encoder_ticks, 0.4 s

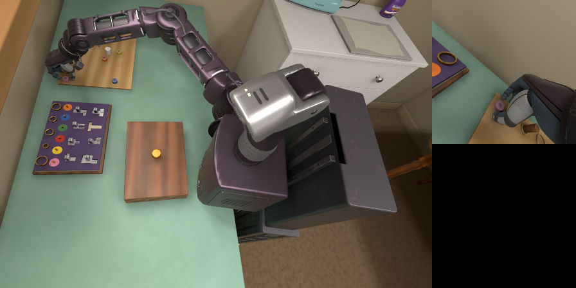R joints 100 53 -115 76 91 -39 16, 619 -303 821, 0 0 -100, 98 18 0, 17, tips 13 19 104, 13 59 106, 5 37 62, -8 34 55, -18 33 50. Torso joints 525. Base. Camera 195 201 1490, -16 -47 -87, -97 -9 23
3189,2649,739,2910,3079,1604,2226,17,13,19,104,13,59,106,5,37,62,-8,34,55,-18,33,50,525,0,0,2048

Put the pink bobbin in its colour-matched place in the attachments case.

3187,2649,740,2909,3079,1605,2225,4,13,27,105,13,48,106,5,37,62,-8,34,55,-17,33,49,525,0,0,2048
